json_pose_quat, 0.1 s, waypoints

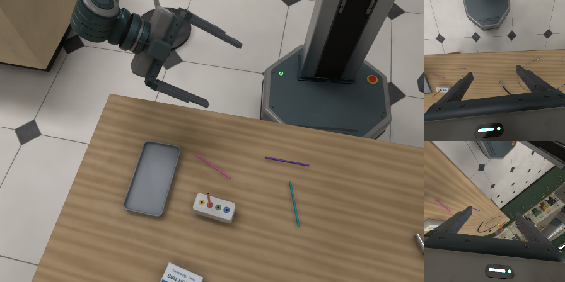R 497 -406 156, -2 82 -57, -63 43 64, 128. L 574 6 274, 0 0 -100, 0 100 0, 128. Camera 949 -340 761, -44 -9 -89, -12 99 -4
{"right": {"position": [0.497, -0.406, 0.156], "rotation": [0.150, -0.302, 0.832, 0.440], "gripper": 0.128}, "left": {"position": [0.574, 0.006, 0.274], "rotation": [0.001, 0.000, -1.000, -0.001], "gripper": 0.128}}

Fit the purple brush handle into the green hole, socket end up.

{"right": {"position": [0.504, -0.384, 0.161], "rotation": [0.163, -0.339, 0.805, 0.459]}, "left": {"rotation": [0.001, 0.000, -1.000, 0.000]}}
